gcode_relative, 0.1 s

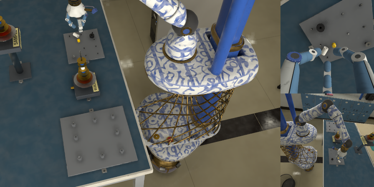R 490 -289 890, 0 -1 -100, 80 60 0, 31, tips 0 -24 147, 20 12 147, -20 12 147. Base. Camera 519 946 2028, -16 -55 -82, -97 24 3

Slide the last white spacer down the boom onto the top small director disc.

G91 G1 X0.8 Y-1.4 Z-1.7 A0.1 B0.0 C-3.5 S31.8
